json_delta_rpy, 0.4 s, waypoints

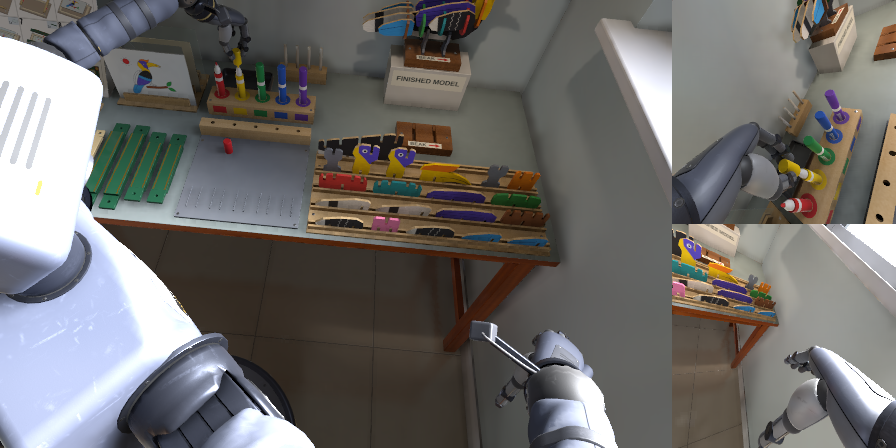R 436 -427 994, 0 0 -100, 100 0 0, 96, tips 15 -12 123, 21 106 124, 4 106 125, -13 107 122, -28 104 102. L 634 497 958, 0 0 -100, -100 -8 0, 12, tips 16 -32 124, 24 -59 126, 7 -60 125, -10 -43 56, -22 -42 51. Base. Camera 79 -320 1649, 44 34 -83, 69 -72 6

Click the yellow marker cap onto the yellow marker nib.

{"right": {"position": {"x": 0.3, "y": -0.1, "z": 0.1}}, "left": {"position": {"x": -0.2, "y": 0.5, "z": -22.9}, "rotation": {"roll": -0.4, "pitch": -0.1, "yaw": 0.0}, "grip": 0.00, "thumb": {"thumb_x": 1.4, "thumb_y": -12.0, "thumb_z": -3.3}, "index": {"index_x": -1.3, "index_y": 6.0, "index_z": -1.9}, "middle": {"middle_x": -0.3, "middle_y": 5.8, "middle_z": -2.6}, "ring": {"ring_x": -0.1, "ring_y": -0.3, "ring_z": -0.2}, "little": {"little_x": 0.7, "little_y": 0.8, "little_z": 0.8}}, "base": {"forward": 0.0, "left": 0.0, "turn_left": -0.1}}
